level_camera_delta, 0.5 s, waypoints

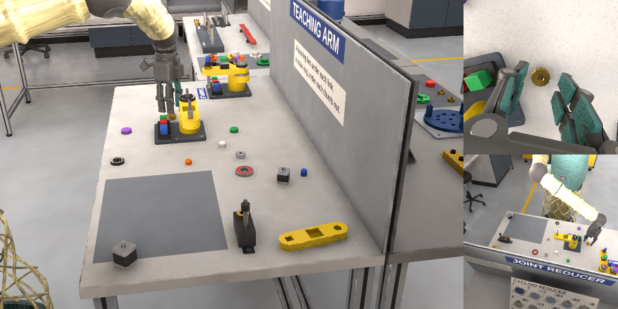R -207 602 1493, 0 100 1, 37 -1 93, 46. Base. Camera 652, -1 47 88, 100 2 0

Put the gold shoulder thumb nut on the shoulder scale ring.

R500526500500500500500 B500500500
